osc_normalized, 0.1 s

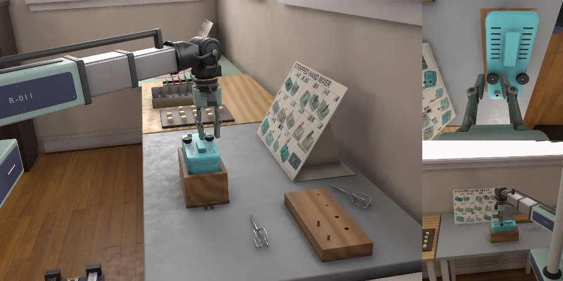R 626 309 157, 0 0 -100, -100 -5 0, 32. Base. Camera 493 -791 562, 12 93 -36, 99 -14 -5

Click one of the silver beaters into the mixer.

[0.030, -0.109, 0.083, 0.052, 0.004, -0.006, 0.34, 0.000, 0.000, 0.000]
